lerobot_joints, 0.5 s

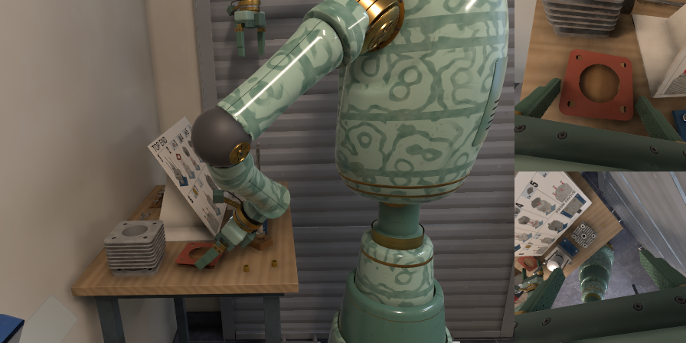R joints 123 26 -111 76 -98 110 -171, 520 -170 468, 0 0 -100, 1 -100 0, 110. L joints 43 51 -107 108 8 -83 -35, 364 293 24, 69 19 -70, 27 -96 1, 110. Torso joints 447. Base. Camera -186 928 485, 52 -80 -31, -85 -53 -4
{"right_j1.pos": 122.7, "right_j2.pos": 26.1, "right_j3.pos": -111.3, "right_j4.pos": 75.9, "right_j5.pos": -97.9, "right_j6.pos": 109.6, "right_j7.pos": -171.3, "right_grip.pos": 100, "left_j1.pos": 42.9, "left_j2.pos": 51.5, "left_j3.pos": -106.8, "left_j4.pos": 107.6, "left_j5.pos": 7.8, "left_j6.pos": -83.0, "left_j7.pos": -35.0, "left_grip.pos": 100, "t1.pos": 446.9, "forward.pos": 0.0, "left.pos": 0.0, "turn_left.pos": 0.0}

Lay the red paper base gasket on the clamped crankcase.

{"right_j1.pos": 122.7, "right_j2.pos": 26.1, "right_j3.pos": -111.3, "right_j4.pos": 76.0, "right_j5.pos": -97.9, "right_j6.pos": 109.5, "right_j7.pos": -171.2, "right_grip.pos": 100, "left_j1.pos": 43.4, "left_j2.pos": 52.9, "left_j3.pos": -106.3, "left_j4.pos": 110.3, "left_j5.pos": 8.9, "left_j6.pos": -84.2, "left_j7.pos": -35.8, "left_grip.pos": 88, "t1.pos": 446.9, "forward.pos": 0.2, "left.pos": 0.0, "turn_left.pos": 0.0}
